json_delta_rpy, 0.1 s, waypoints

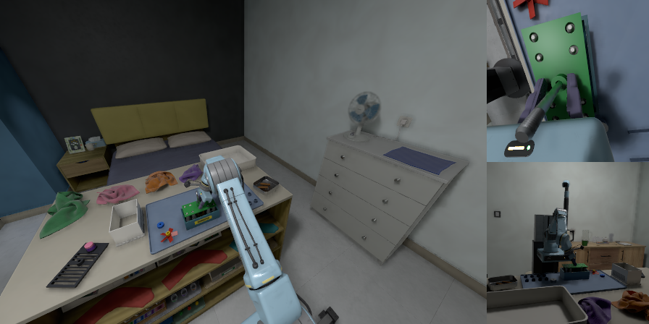R 696 9 106, 2 50 -87, 100 -5 0, 33. Base. Camera 18 138 729, 74 -44 -50, -51 -86 0

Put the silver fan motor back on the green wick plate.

{"arm": {"position": {"x": 1.3, "y": -0.8, "z": 1.4}, "rotation": {"roll": -0.1, "pitch": -0.1, "yaw": 0.5}}, "base": {"forward": -0.2, "left": -0.3, "turn_left": 0.0}}
